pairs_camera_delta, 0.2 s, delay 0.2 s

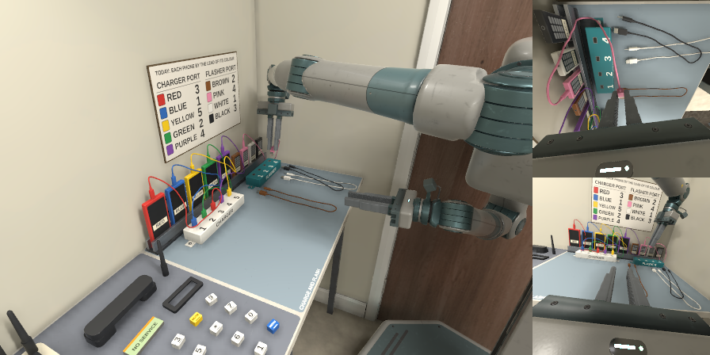R 245 61 862, -86 -13 49, 50 -41 76, 26. L 25 -116 1131, -7 97 24, 95 14 -29, 14. Base. Camera 569, -1 -89 -46

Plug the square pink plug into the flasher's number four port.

R: position x=+0 y=+0 z=+0 rotation rx=+0.0 ry=+0.0 rz=+0.0 | L: position x=-2 y=-13 z=+34 rotation rx=+22.2 ry=-25.6 rz=-15.2 grip=-13 | base forward=+0 left=+0 turn_left=+0.0
